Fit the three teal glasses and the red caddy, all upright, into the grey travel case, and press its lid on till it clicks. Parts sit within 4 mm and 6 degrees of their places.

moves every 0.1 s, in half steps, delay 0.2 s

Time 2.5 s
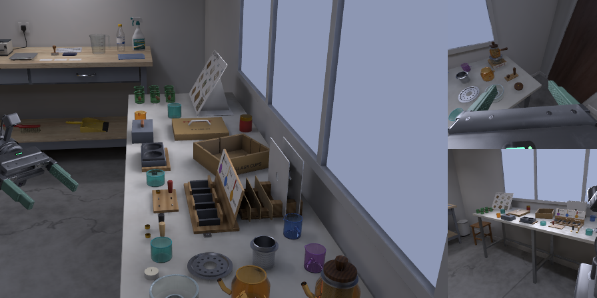C522 R419617472579541455456488411110e325532452

hold
B500502500
B501506500
B503512500
B504519500
B505525500
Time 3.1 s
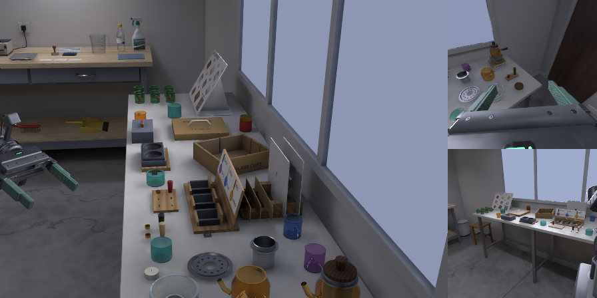C522 R419617473579541455456488411110e324532453

B506531500
B507536500
B508541500
B509546500
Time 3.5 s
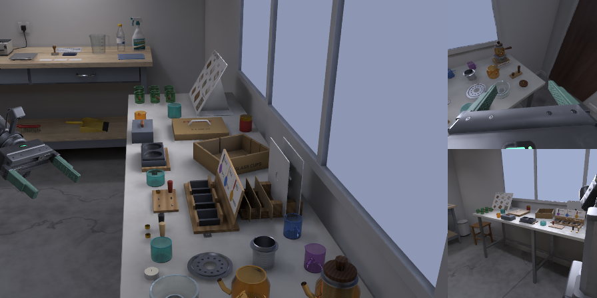C522 R417617485579541455456488411110e323532463

B510551501
B511556501
B512559500
B513562500
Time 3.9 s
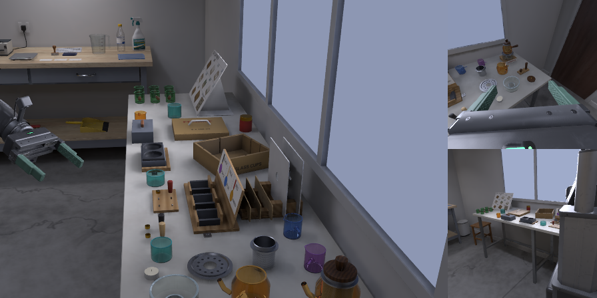C522 R413617506579541455456488411110e319532483

B513565500
B513568500
B514570500
B514571500
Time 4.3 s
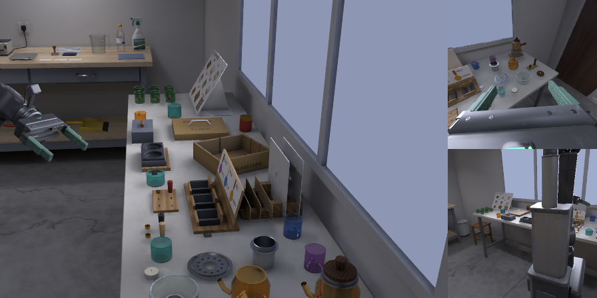C522 R408617534579541455456488411110e315532510

B514571500
B514571501
B515571501
B514571500
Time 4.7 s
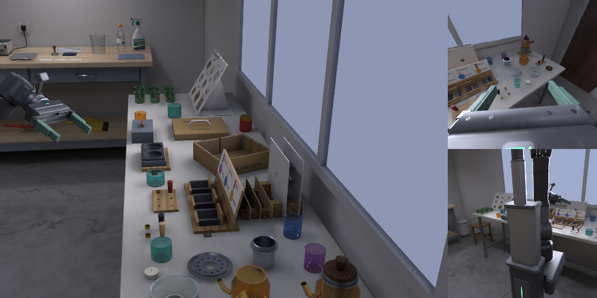C522 R403617565579541455456488411110e309532541

B514570500
B513567500
B513565500
B512562500
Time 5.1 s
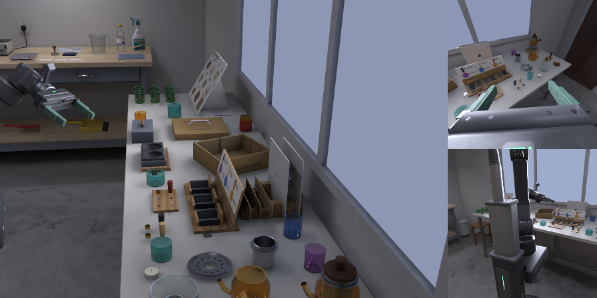C522 R398617593579541455456488411110e303532572

B512559501
B511554501
B510550500
B509546500
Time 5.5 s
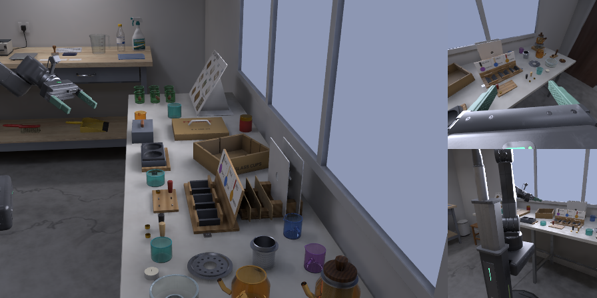C522 R392617623579541455456488411110e299532599

B508541500
B507535500
B506529500
B505524500
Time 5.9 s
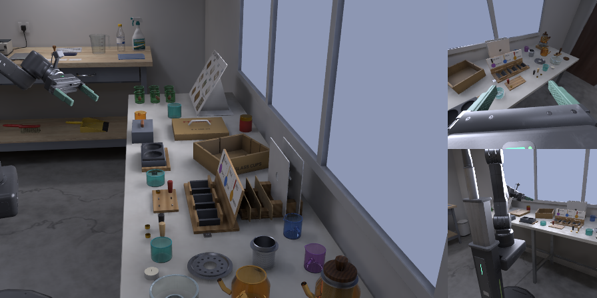C522 R389617643579541455456488411110e295532620

B504518500
B502512500
B501506500
hold
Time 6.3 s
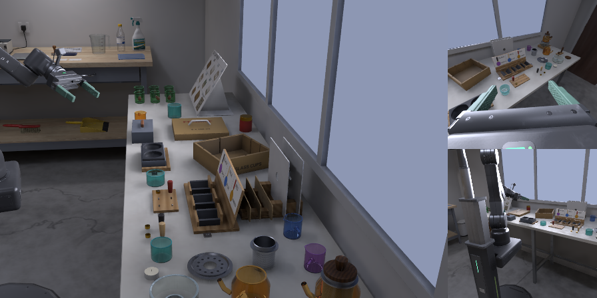C522 R387617652579541455456488411110e293532631

hold
hold
hold
R513516501500500500480
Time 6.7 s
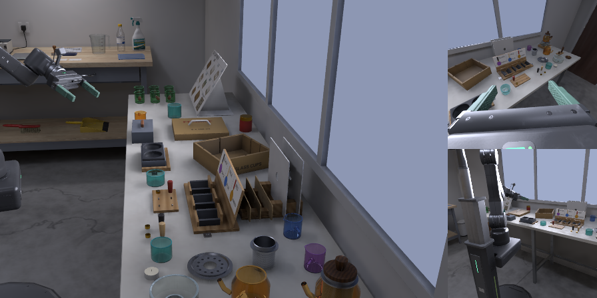C522 R387617653579541455456488411110e293532632

R528534501502498501500
R547556502502496505500
R558570502505492509500
R565578506509488510500
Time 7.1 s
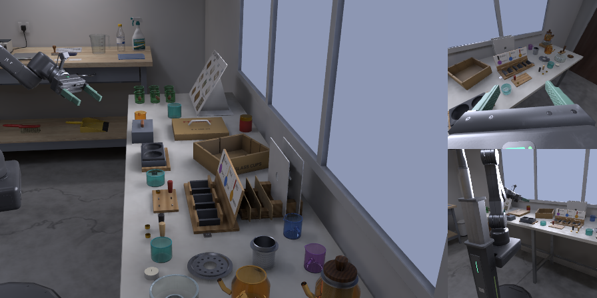C522 R391622653580542456457488410090e296532636

R565580506511486511500
R565582506511486511500
R566584504510484513500
R565584506512484514500
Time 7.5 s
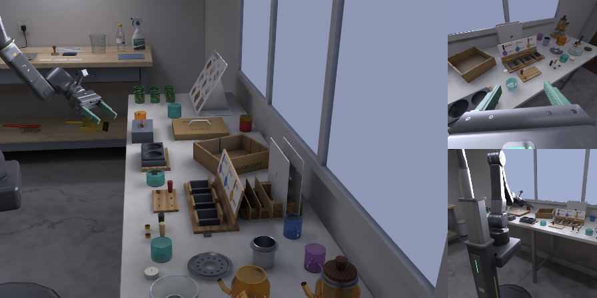C522 R405639654579551466465491407090e314533646

R565582506512484514500
R565580506510484513500
R563580505511486511500
R559578503509488510500
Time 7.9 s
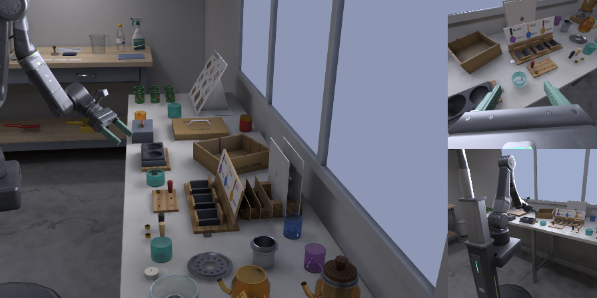C522 R420657655577561479477495403090e336540648

R555570504508490508500
R542552503505494504500
R528534501
R513514501
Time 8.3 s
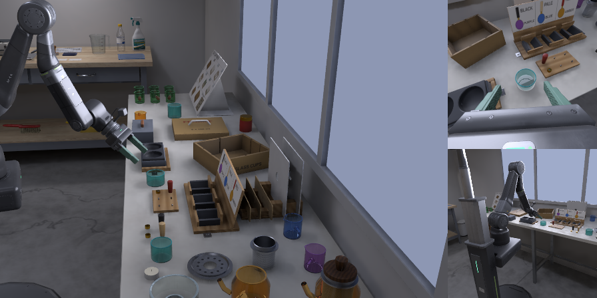C522 R433674656574567488485500401090e356550645

hold
R497498501
hold
hold
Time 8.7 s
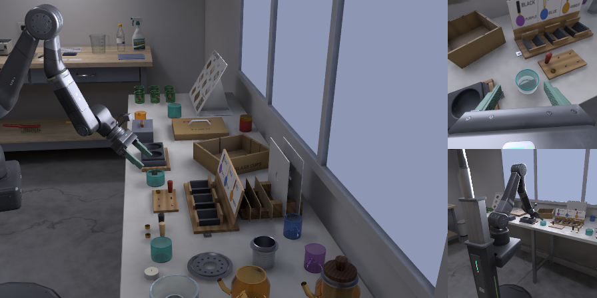C522 R435677656574567489485500401090e361553644

hold
hold
hold
R496496500
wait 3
R510510491
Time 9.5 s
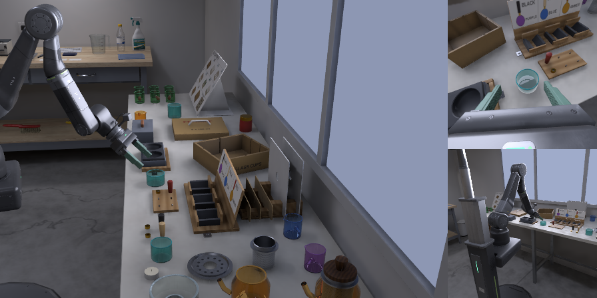C522 R435677656574567489485500401090e361553644

R522524483
R531536478
R535536480500500500487
R532532485
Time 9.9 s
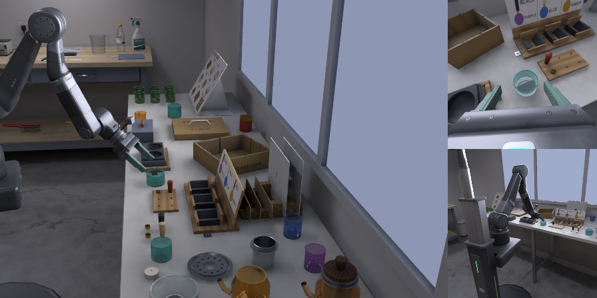C522 R439681654574567489485500401090e364555643

R525526491
R514514497
hold
hold
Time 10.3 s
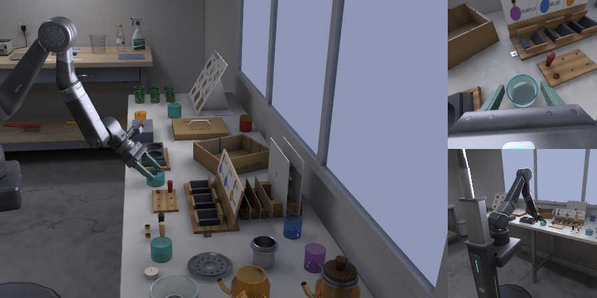C522 R445688651573567489485500401077e372562641

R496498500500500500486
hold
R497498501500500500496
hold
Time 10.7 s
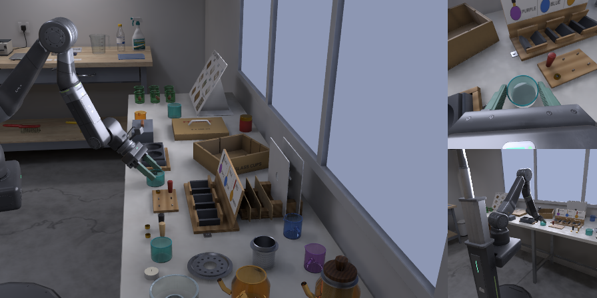C522 R445688651573567489485500401065e373563641

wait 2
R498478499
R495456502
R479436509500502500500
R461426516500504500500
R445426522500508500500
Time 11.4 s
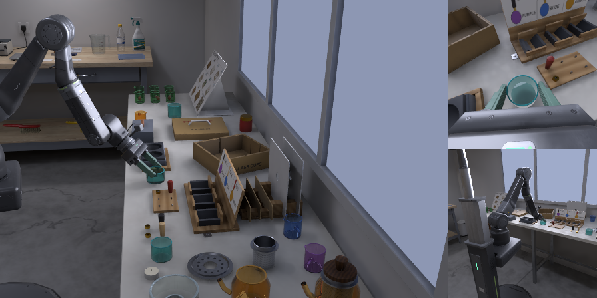C522 R445683651573567489485500401065e369559641

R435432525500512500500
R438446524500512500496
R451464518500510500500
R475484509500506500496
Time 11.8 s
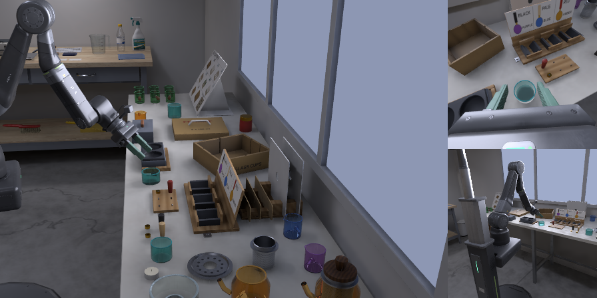C522 R435668656572567485480500402061e353548646

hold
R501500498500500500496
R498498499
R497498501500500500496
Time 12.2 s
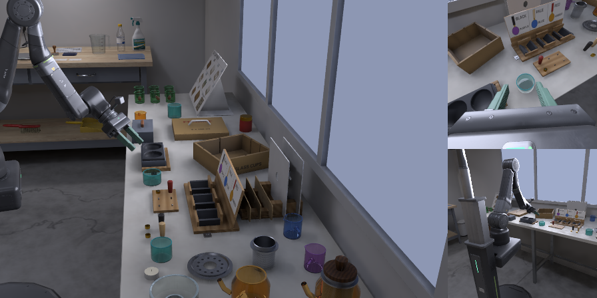C522 R428663658572567482475500403057e346544649

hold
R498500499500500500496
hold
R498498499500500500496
